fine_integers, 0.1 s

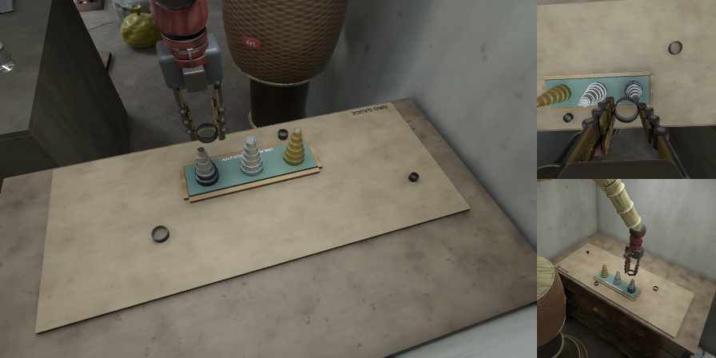R 578 134 188, -1 1 -100, 73 -68 -1, 40. Camera 887 446 635, -50 -27 -83, -51 86 3
57850,13353,18794,-28705,-12462,23,4019

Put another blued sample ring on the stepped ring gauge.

59314,12205,15490,-28791,-12487,-51,3114
